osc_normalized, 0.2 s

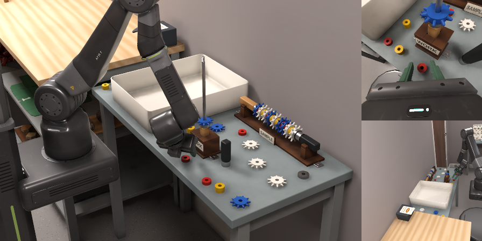R 371 -177 34, 51 41 -75, 62 -78 0, 44. Base. Camera -380 -1478 979, 43 76 -49, 86 -51 -4

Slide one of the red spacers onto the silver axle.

[-0.001, 0.003, -0.056, 0.000, 0.000, 0.000, 0.20, 0.000, 0.000, 0.000]
